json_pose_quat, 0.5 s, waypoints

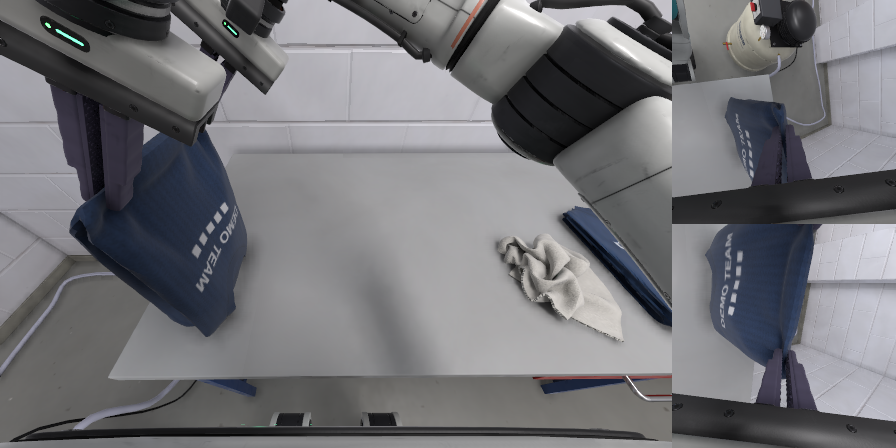R 505 225 1139, 0 71 -71, 0 71 71, 7. L 323 227 1143, 0 58 -82, 0 82 58, 7. Base. Head 0 48. Camera 149 0 1288, 67 0 -74, 0 -100 0
{"right": {"position": [0.505, 0.225, 1.139], "rotation": [0.000, 0.001, 0.924, 0.382], "gripper": 0.007}, "left": {"position": [0.323, 0.227, 1.143], "rotation": [0.002, 0.002, -0.953, -0.303], "gripper": 0.007}, "base": [0.000, 0.000, 0.000], "head": [-0.001, 0.839]}

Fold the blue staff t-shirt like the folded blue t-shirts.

{"right": {"position": [0.506, 0.225, 1.140], "rotation": [0.001, 0.001, 0.924, 0.382]}, "left": {"gripper": 0.006}}
